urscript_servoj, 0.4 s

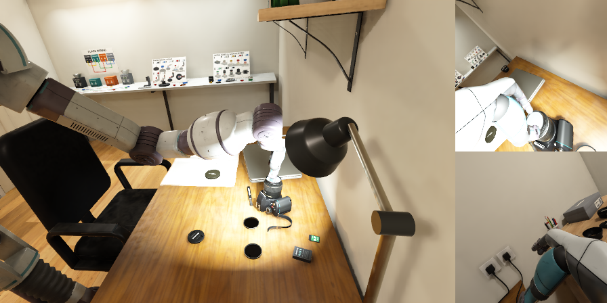R joints -16 15 37 118 50 -18 49, 460 -578 916, 88 32 -35, 39 -90 17, 119, tips 21 -14 152, 30 130 154, 6 130 155. L joints 56 16 -33 83 -1 -111 79, 782 208 874, -12 -2 -99, -47 -88 8, 18, tips 22 -32 153, 23 -84 154, 9 -55 81. Torso joints 522. Base. Camera 571 -462 1348, 7 88 -47, 99 -13 -9
servoj([-0.2872, 0.2666, 0.6498, 2.0609, 0.8811, -0.3098, 0.8613]) # right
rq_move(0) # right
set_thumb([0.021, -0.014, 0.152]) # right
set_index([0.030, 0.130, 0.154]) # right
set_middle([0.006, 0.130, 0.155]) # right
servoj([0.9812, 0.2810, -0.5820, 1.4473, -0.0198, -1.9460, 1.3725]) # left
rq_move(217) # left
set_thumb([0.022, -0.032, 0.153]) # left
set_index([0.023, -0.084, 0.154]) # left
set_middle([0.009, -0.055, 0.081]) # left
set_torso([0.522])
set_base([0.000, 0.000, 0.0000])

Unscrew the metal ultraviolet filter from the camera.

servoj([0.9803, 0.2802, -0.5833, 1.4476, -0.0212, -1.9460, 1.3735]) # left
rq_move(173) # left
set_thumb([0.022, -0.017, 0.153]) # left
set_index([0.022, -0.099, 0.155]) # left
set_middle([0.009, -0.054, 0.092]) # left
